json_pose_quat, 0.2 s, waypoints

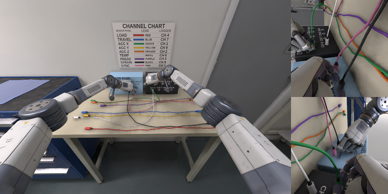R 817 -33 97, 73 8 -68, -11 99 0, 3, tips 20 33 106, 19 57 108, 7 45 63, -10 43 56, -22 41 51. L 818 128 45, 74 2 -67, -3 100 0, 10, tips 18 -29 107, 17 -65 108, 7 -43 74, -10 -41 64, -21 -38 58. Base. Head 0 34. Camera 135 0 434, 83 0 -55, 0 -100 0
{"right": {"position": [0.817, -0.033, 0.097], "rotation": [0.402, -0.049, 0.914, 0.022], "gripper": 0.003, "thumb": [0.020, 0.033, 0.106], "index": [0.019, 0.057, 0.108], "middle": [0.007, 0.045, 0.063], "ring": [-0.010, 0.043, 0.056], "little": [-0.022, 0.041, 0.051]}, "left": {"position": [0.818, 0.128, 0.045], "rotation": [0.407, -0.013, 0.913, 0.003], "gripper": 0.010, "thumb": [0.018, -0.029, 0.107], "index": [0.017, -0.065, 0.108], "middle": [0.007, -0.043, 0.074], "ring": [-0.010, -0.041, 0.064], "little": [-0.021, -0.038, 0.058]}, "base": [0.000, 0.000, 0.000], "head": [0.000, 0.588]}

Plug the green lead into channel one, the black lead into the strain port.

{"right": {"position": [0.827, -0.035, 0.095], "rotation": [0.403, -0.043, 0.914, 0.021], "gripper": 0.000, "thumb": [0.021, 0.053, 0.095], "index": [0.023, 0.039, 0.096], "little": [-0.022, 0.042, 0.052]}, "left": {"position": [0.821, 0.128, 0.042], "rotation": [0.404, -0.008, 0.915, 0.001], "gripper": 0.011, "middle": [0.007, -0.044, 0.074], "ring": [-0.010, -0.040, 0.066], "little": [-0.021, -0.039, 0.059]}, "base": [0.000, 0.001, 0.000], "head": [0.003, 0.590]}
